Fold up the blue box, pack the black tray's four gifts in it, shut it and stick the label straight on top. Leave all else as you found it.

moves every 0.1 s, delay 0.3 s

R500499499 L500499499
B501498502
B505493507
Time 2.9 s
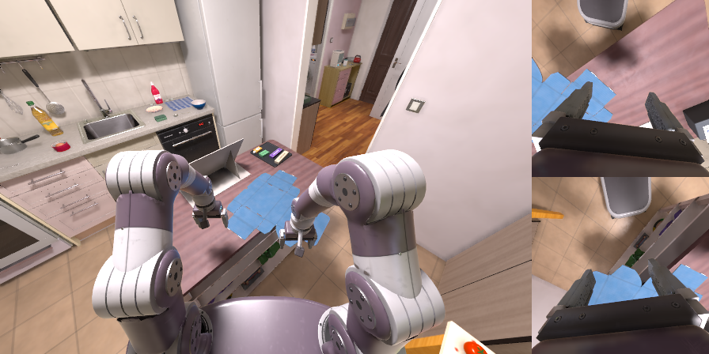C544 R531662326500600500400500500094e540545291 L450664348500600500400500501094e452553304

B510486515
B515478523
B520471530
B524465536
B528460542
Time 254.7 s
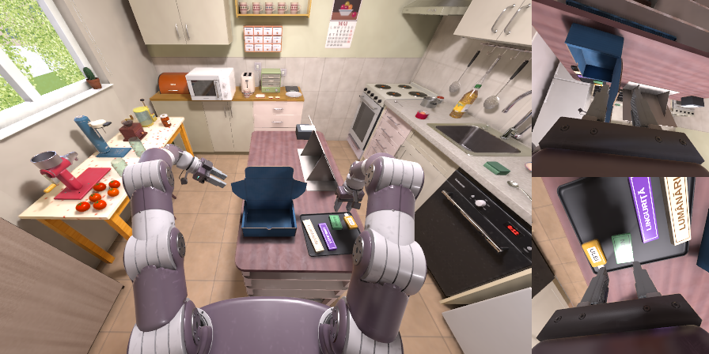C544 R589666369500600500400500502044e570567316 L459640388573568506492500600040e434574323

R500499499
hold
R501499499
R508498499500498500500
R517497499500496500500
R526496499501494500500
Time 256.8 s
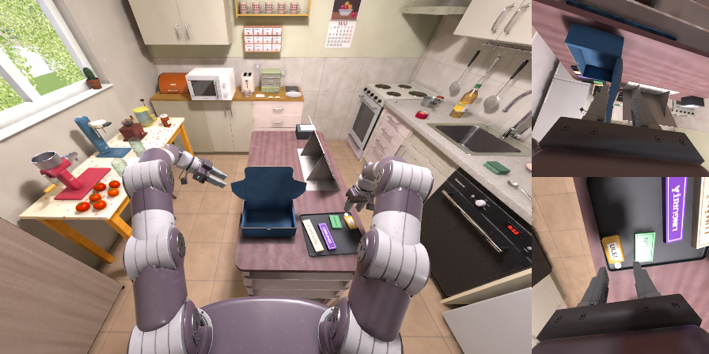C544 R601667369501600501400501492044e576569316 L459640388573568506492500600040e434574323

R487501499
R496505499500501500500
R500505499
hold
hold
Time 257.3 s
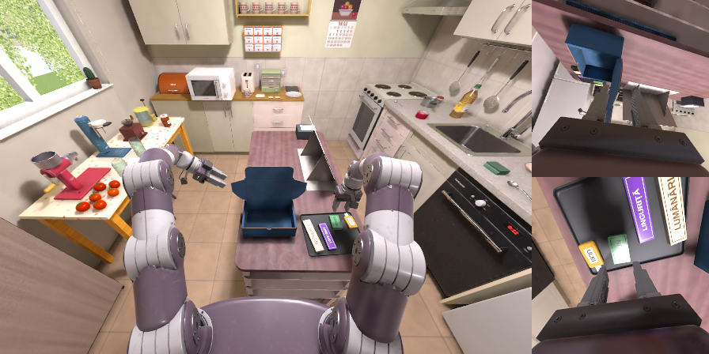C544 R588666369500600500400500502044e569567316 L459640388573568506492500600040e434574324

hold
R508498499501498500500
R517497499501496500500
R526496498501494500500
R531495498501493500500
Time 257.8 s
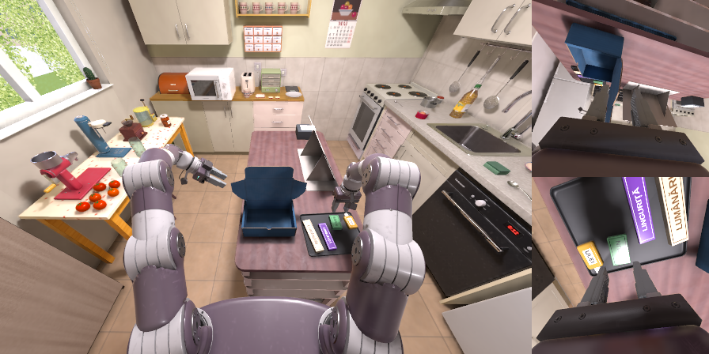C544 R588667369500600500400500502044e569568316 L459640388573568506492500600040e434574323

R529495498501493499500
R523497498500495499500
R513501499500497499500
R504506499
hold
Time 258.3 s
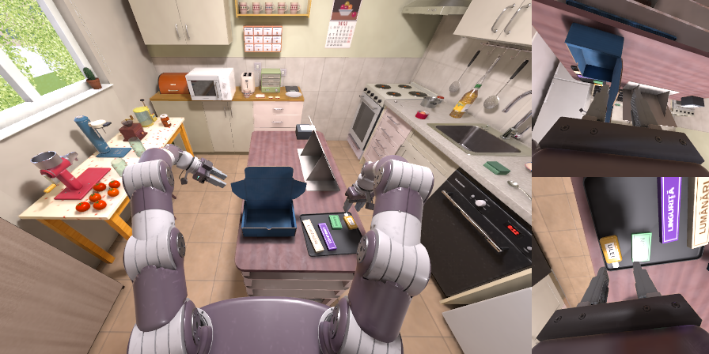C544 R602666368500600501400500491044e576569315 L459640388573568506492500600040e434574324

R499501499
hold
hold
R492498499500502500500
R483497500500504501500
R473496500499506501500
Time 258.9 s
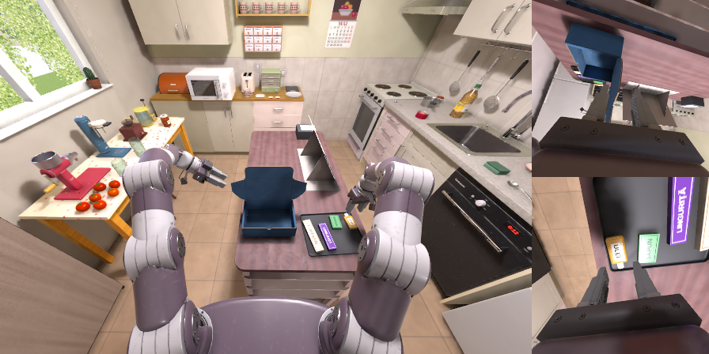C544 R604667368501600501401501489044e578571316 L459640388573568506492500600040e434574323

R468495499499508500500
R471495500499507500500
R478497499499505501500
R488501499500503501500
R496506499
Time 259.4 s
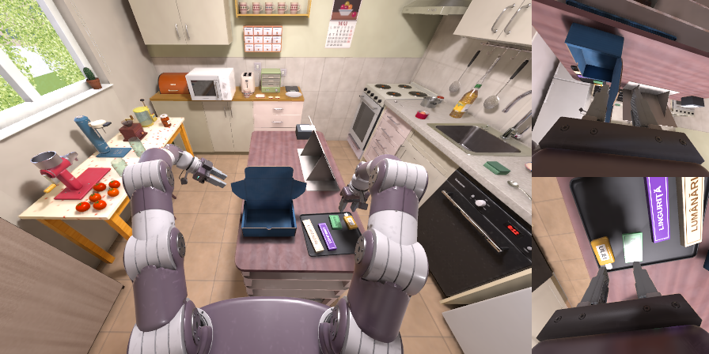C544 R594666369501600500400501498044e572568316 L459640388573568506492500600040e434574323

hold
hold
R500499499
hold
R501499499
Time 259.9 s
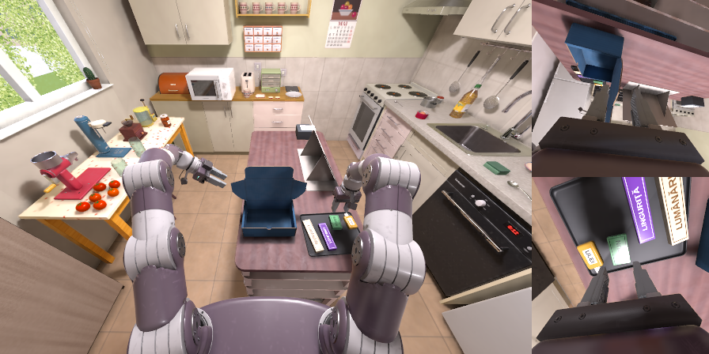C544 R588667369500600500400500503044e569568316 L459640388573568506492500600040e434574323

R508498499500498500500
R517497499500496500500
R526496499501494500500
R531496499502493499500
R529496498501493499500
R523497499501494499500
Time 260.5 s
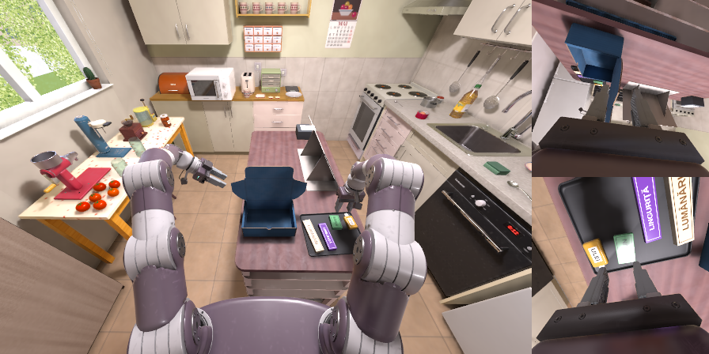C544 R593667369500600500400500499044e571568316 L459640388573568506492500600040e434574323

R513501499
R504505499
R500504499
R499501499
hold
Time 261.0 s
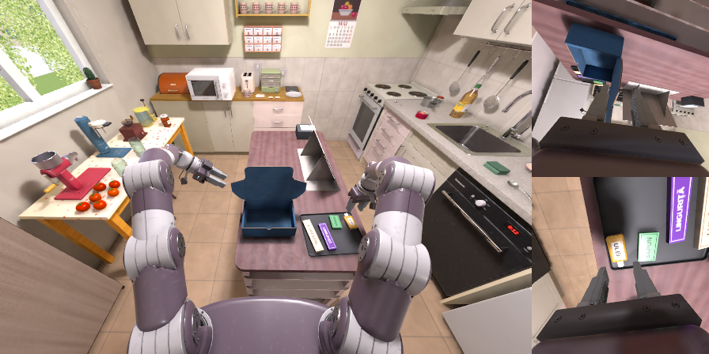C544 R604667369500600502401501489044e578570315 L459640388573568506492500600040e434574324

hold
R492498499500502500500
R482497499499504500500
R473495499499506500500
R468495499499508501500
R470495499499507501500
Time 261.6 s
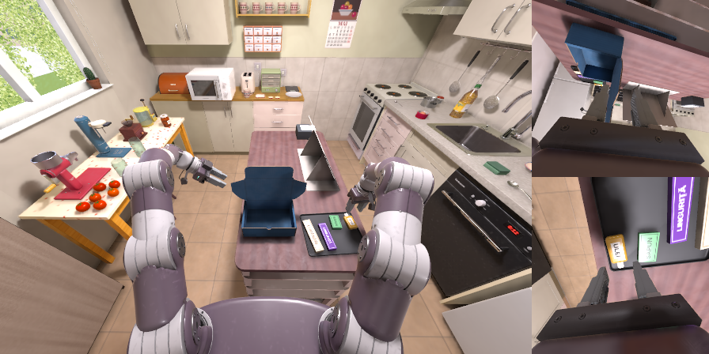C544 R603667369501600502400501490044e577571316 L459640388573568506492500600040e434574323

R477497499499505501500
R488501499500503501500
R496506498
R500505499
hold
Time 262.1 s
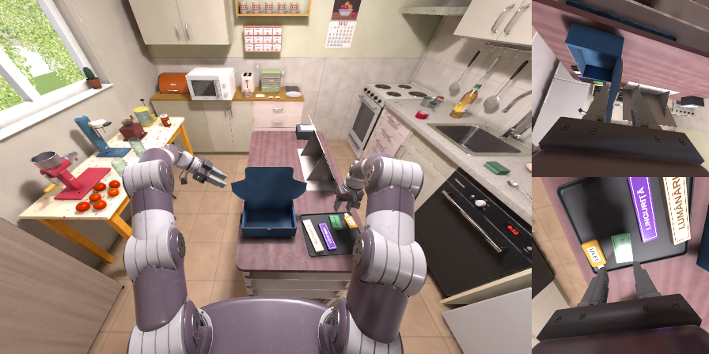C544 R589666369500600500400500502044e570567316 L459640388573568506492500600040e434574324

hold
R500499498
R501499498
R508498499500498500500
R517497499501496499500
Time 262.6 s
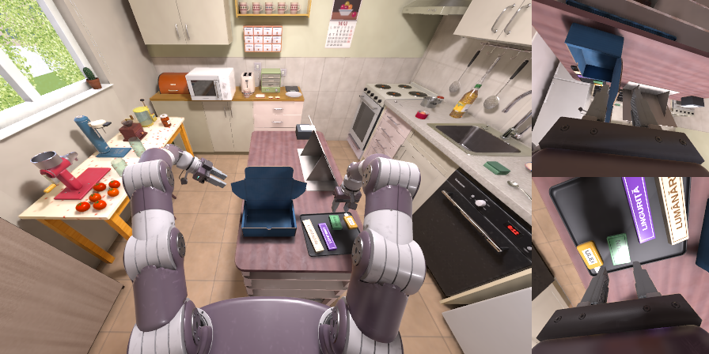C544 R588667369500600500400500503044e569568316 L459640388573568506492500600040e434574323

R526496499501494499500
R531495499501492499500
R529496499501493500500
R523497499501494500500
R513501499
